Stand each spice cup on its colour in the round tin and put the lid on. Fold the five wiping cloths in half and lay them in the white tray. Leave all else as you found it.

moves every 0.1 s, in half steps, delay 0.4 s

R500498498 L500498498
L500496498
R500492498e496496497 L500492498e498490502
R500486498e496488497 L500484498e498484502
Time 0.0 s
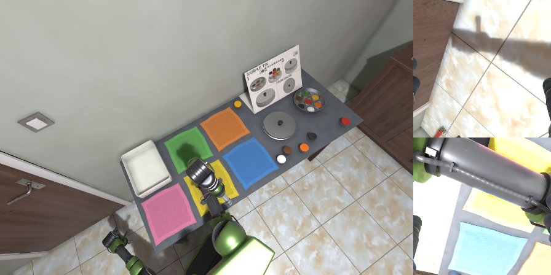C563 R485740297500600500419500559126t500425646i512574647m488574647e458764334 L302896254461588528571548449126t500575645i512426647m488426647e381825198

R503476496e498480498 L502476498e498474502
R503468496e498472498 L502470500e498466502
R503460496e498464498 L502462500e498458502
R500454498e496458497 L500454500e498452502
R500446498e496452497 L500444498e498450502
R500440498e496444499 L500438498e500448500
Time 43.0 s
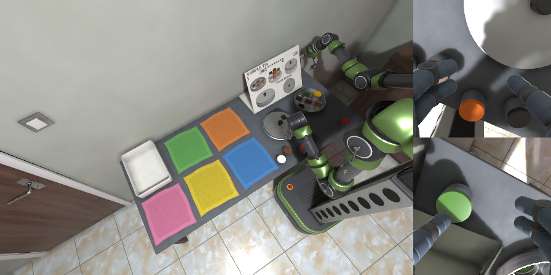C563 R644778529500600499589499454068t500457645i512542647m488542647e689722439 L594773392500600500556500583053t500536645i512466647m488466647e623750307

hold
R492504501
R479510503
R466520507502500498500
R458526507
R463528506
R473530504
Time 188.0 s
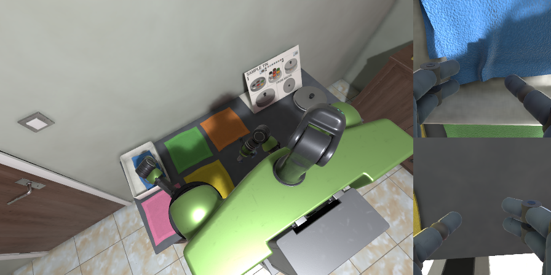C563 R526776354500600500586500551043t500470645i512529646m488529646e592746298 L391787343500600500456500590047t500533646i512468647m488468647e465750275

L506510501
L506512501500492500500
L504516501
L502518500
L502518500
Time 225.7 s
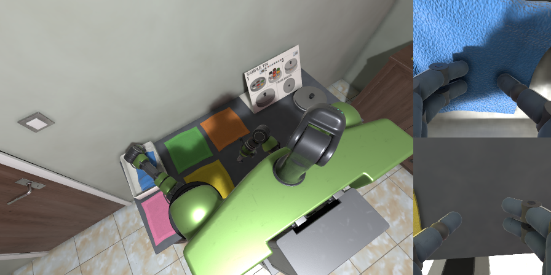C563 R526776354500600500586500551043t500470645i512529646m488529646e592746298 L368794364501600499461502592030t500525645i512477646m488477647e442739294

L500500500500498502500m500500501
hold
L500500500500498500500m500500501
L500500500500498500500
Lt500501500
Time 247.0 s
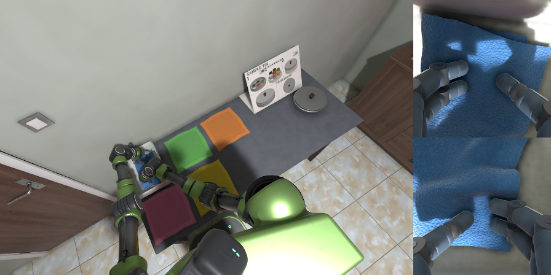C563 R384794333489598518586500550015t500483645i512515647m488515647e482736291 L363794366492599514586500550030t500524646i512477647m488477646e394713277

R508500485
R508500485m500501500
R508500485
R508500485 Lt500501501
R508500485m500501501
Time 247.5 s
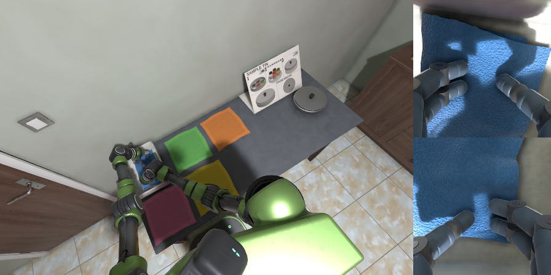C563 R385794330489598518586500550015t500483646i512515647m488515646e484738289 L363794366492599513586500550030t500524645i512477647m488477646e394713277

R506500487
Lm500499501
R503500496m500501500
hold
hold
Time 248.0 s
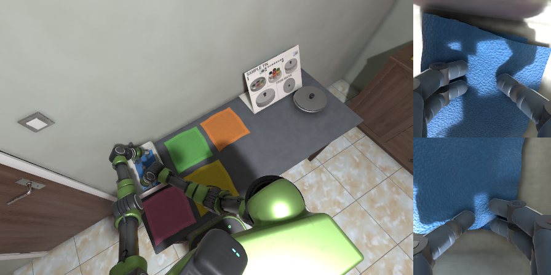C563 R386794327489598518586500550015t500484645i512515647m488516647e485739288 L363794366492599513586500550030t500524646i512477646m488477646e394713277

Rt500499500 L502494498
L502486498
L502482498
L502478498
L503478496
L503480496m500500499
L502486498
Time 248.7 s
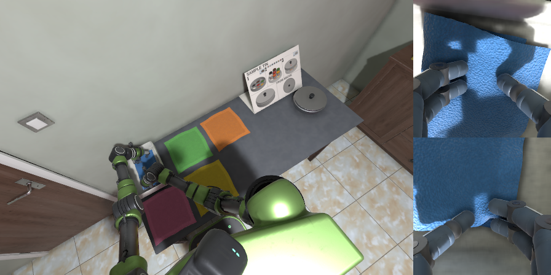C563 R386794327489598518586500550015t500483645i512515646m488516647e486740287 L363793366492599513586500550030t500525646i512477646m488477647e394714277

hold
Ri500501500
Rm500500501
hold
hold
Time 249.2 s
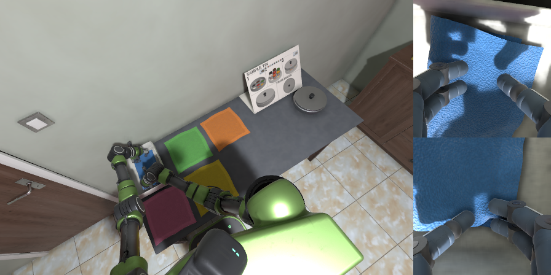C563 R386794327489598518586500550015t500483645i512515646m488516647e486740287 L363790366492599514586500550031t500525646i512477646m488477646e395716275

Ri500501501m500500499
hold
L503496496
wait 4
Rt500500501 Lt500508499i500491500m500492500
L502498498498500502500t500517499i500483500m500483500
L504496499t500523500i500476500m500476500
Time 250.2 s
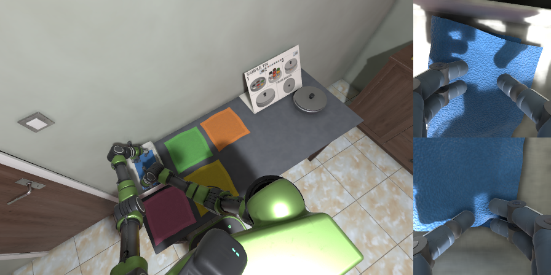C563 R386794327489598518586500550015t500483645i512516647m488516646e486740287 L363790365492599514586500550031t500525646i512477646m488477646e395716275

Rt500499500m500500501 Lt500526500i500473500m500473500
Ri500501500 L504496499500500502500t500525500i500475500m500475500
L502496498499500504500
hold
L502496498499500504500
hold
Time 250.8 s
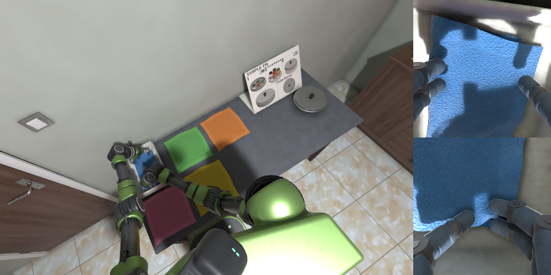C563 R386794327489598518586500550015t500484646i512516647m488516647e486740287 L363790365491599513586501550085t500552646i512449647m488449647e395716276

Rm500500499 L504494499498500502500
L502494498498500502500
L502494498497500504500
hold
hold
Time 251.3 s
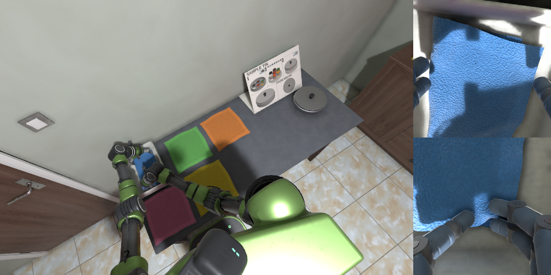C563 R386794327489598518586500550015t500483646i512516647m488515647e486740287 L363789365489599512586503550109t500564645i512438647m488437647e396717275

Rm500500501 L505496497500500502500
L504496499499500504500
hold
L502496498497500504500
L500496498
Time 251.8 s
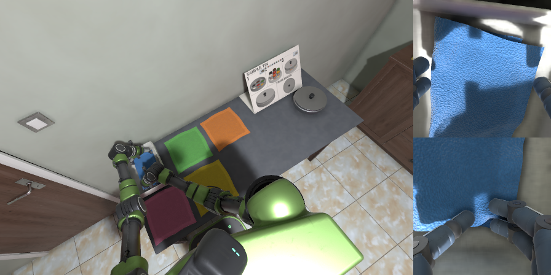C563 R386794327489598518586500550015t500483646i512516647m488515646e486740287 L363789365487599511586506550109t500564645i512438647m488437647e396717276

L502494498
L502496498500500502500
L502496498
L502496498499500504500
Rt500500499
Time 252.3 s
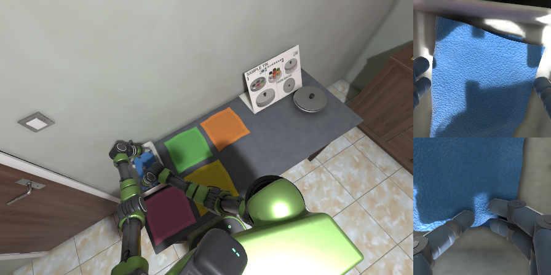C563 R386794327489598518586500550015t500483646i512516647m488515647e486740287 L364788365485598509586508550109t500564645i512438647m488437647e397717276

L502496498497500504500
Rm500501500
L504496499
Rm500501499 L504496499500500502500
Rt500499501 L504498499
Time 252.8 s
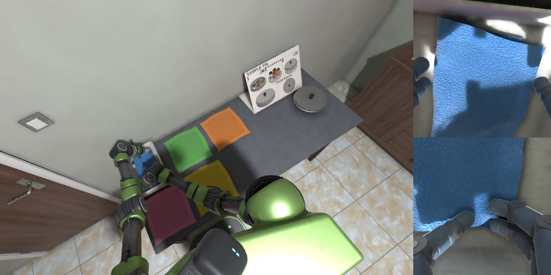C563 R386794327489598518586500550015t500483645i512516647m488515647e486740287 L364788365484598509586510550109t500564645i512438647m488437647e398717276

Ri500499500m500500499 L502502498500500502500
Rt500502499i500497499m500497499 L502506498
Rt500506498i500495498m500494499 L502508498
Ri500495498 L502510498
L502512498
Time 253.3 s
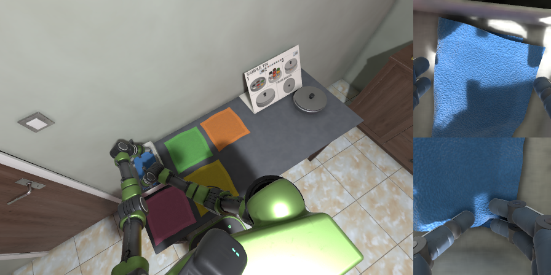C563 R386794327489598518586500550015t500483645i512515646m488516646e486740287 L364788365482598508586511550109t500564645i512438647m488437647e398717276

Ri500499500 L502512498
Rt500499501i500500501m500500501 L503512496
Rt500498501i500501501m500501501 L503508496
L503506496
Ri500501501 L502504498
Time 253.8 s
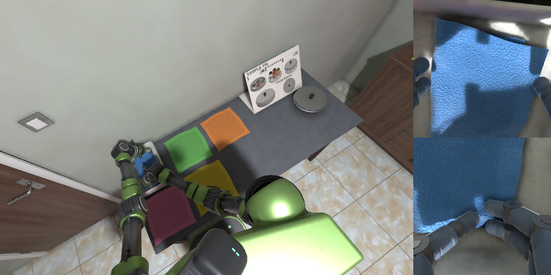C563 R386794327489598518586500550005t500489643i512510645m488510645e486740287 L364791366482598508586512550109t500564645i512438647m488437647e398716277

Rt500499501m500501501 L502504498
Rt500498501
L502502498
Rt500499500 L502502498
hold
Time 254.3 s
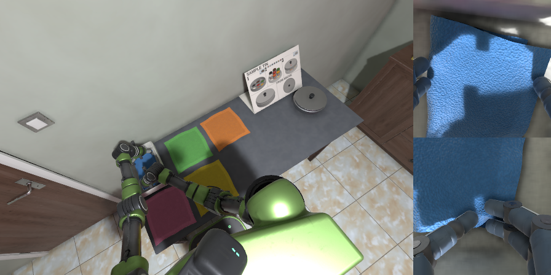C563 R386794327489598518586500550007t500487644i512511646m488511646e486740287 L364793365482598508586512550109t500564645i512438647m488437647e398716277

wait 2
L501498496
L499498496
L497498493
L495498493
L495498493t500499500
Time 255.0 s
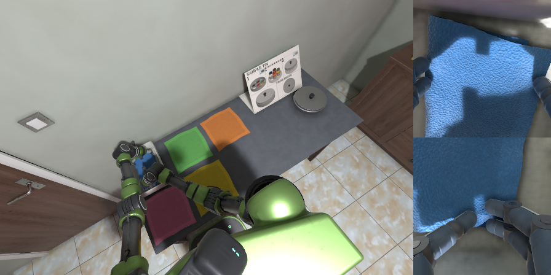C563 R386794327489598518586500550008t500486645i512512646m488511646e486740287 L364794366482598508586512550109t500564645i512438647m488437647e397715277

L493498493
L493498493
L493498493
L493498493
L495498493
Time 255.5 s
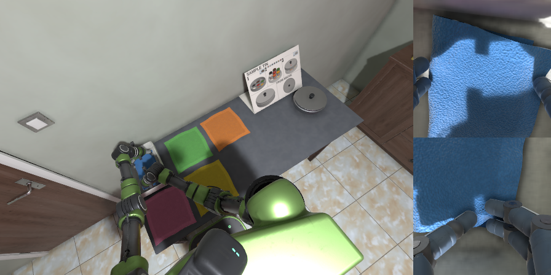C563 R386794327489598518586500550008t500486645i512512646m488511646e486740287 L362794365482598508586512550109t500564645i512438647m488437647e397715277

L495496493
hold
L499498496
hold
hold
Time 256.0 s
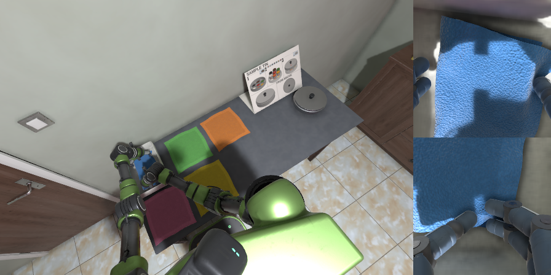C563 R386794327489598518586500550008t500486645i512512646m488511646e486740287 L360794364482598508586512550109t500564645i512438647m488437647e396716276

hold
R502488500 L502486498t500491500i500507500m500508500
R502476500 L502474498t500488500i500511500m500512500
R500456502 L503456496t500488500i500511500m500512500
R500442502 L505442497t500488500i500511500m500512500
R508434501t500498501i500504500m500504500 L513434494t500488500i500511500m500512500
R518434499498500498500 L524432492500500498500t500488500i500511500m500512500
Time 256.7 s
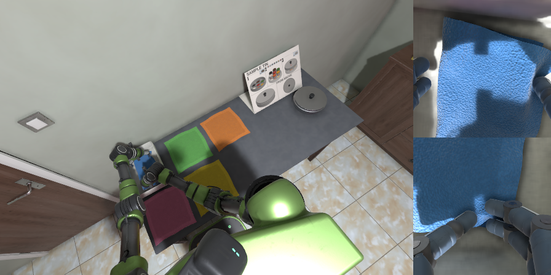C563 R386794327489598518586500550008t500486645i512512646m488511646e486740287 L360793363482598508586512550106t500562645i512439647m488439647e396716276

R537434494496500497500 L545434485503500492500t500488500i500511500m500512500
R552434490494500497500t500499500 L564434480506500489500t500488500i500512500m500512500
R569438485494500497500 L581440475508500485500t500495500i500511500m500505500
R578446482493500495500 L594448473506500485500t500495500i500505500m500505500
R591462476493500495500 L604462472504500486500t500499500m500501500
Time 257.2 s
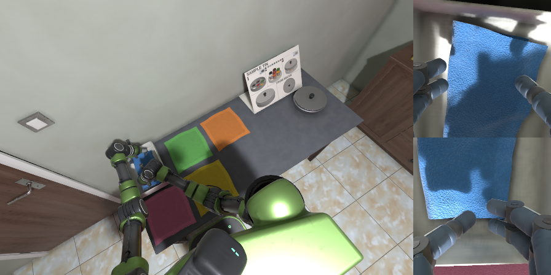C563 R387782327489598518586500551012t500485645i512514646m488514646e486739288 L361782363482598508586511550068t500542645i512457647m488458647e398720273

R601478474492500497500 L612478473500500490500t500494499i500503499m500505499
R612492471492500499500 L618492472495500493500t500498500m500503500
R614500470492500499500 L620502473495500493500t500495499i500505499m500504499
R617504468492500499500 L622506471495500493500t500501500i500501500m500500501
R615506468492500497500 L620506471495500493500
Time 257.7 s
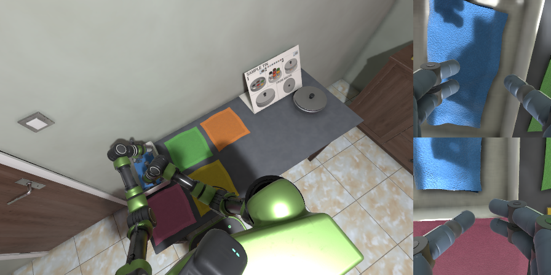C563 R403769323492599513586501551015t500484645i512516646m488515646e496745284 L381769358492599513586500550046t500532646i512468647m488469647e407732264

R615508468492500497500 L620506471495500493500
R615508468492500497500 L620506473495500493500
R615508468492500499500 L620508473495500493500m500500499
R615508468492500499500 L620508473495502493500
R613508468492498497500 L618506470497502493500
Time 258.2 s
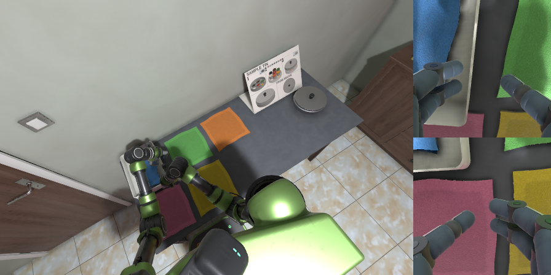C563 R428770317492599508586503551015t500484645i512516646m488515646e515750276 L407770352497599510586498551041t500529645i512472646m488471647e418739257

R613508466492498497500 L618506470497500493500
R611506467492500497500 L616508472497500493500
R608506469492500499500 L614508474495500493500
R598510471494500497500 L603510476
R583516475497500495500 L589514478494500497500
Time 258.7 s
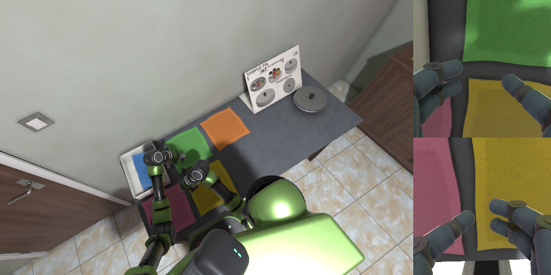C563 R453772310493600502586505551015t500484645i512516646m488515646e532751262 L433771346501600507586496550041t500530645i512472646m488471646e427743251

R568524479499500492500 L572522481496500501500
R556530481502500490500 L559530483495500505500
R543528487504500490500 L545530487495500507500
R530524491506500491500 L532524489
R517514493 L517514495497500504500
